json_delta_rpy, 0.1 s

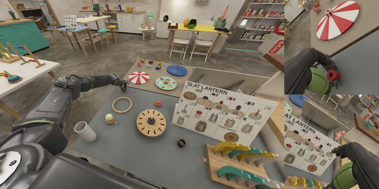R 351 -341 1196, 1 0 -100, 97 -25 1, 96, tips 15 -12 123, 21 106 124, 4 106 125, -13 107 122, -28 104 102. L 658 371 819, 1 1 -100, -99 -10 -1, 20, tips 15 -28 124, 24 -62 126, 7 -64 125, -10 -40 63, -21 -40 56. Base. Head 17 46. Camera 100 24 1411, 67 21 -72, 30 -96 0

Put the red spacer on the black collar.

{"left": {"position": {"x": -3.9, "y": -4.7, "z": 6.2}, "grip": 0.06, "index": {"index_x": 0.3, "index_y": -0.1, "index_z": -1.0}, "ring": {"ring_x": 0.1, "ring_y": 0.0, "ring_z": -1.5}, "little": {"little_x": -0.5, "little_y": 0.2, "little_z": -1.7}}}
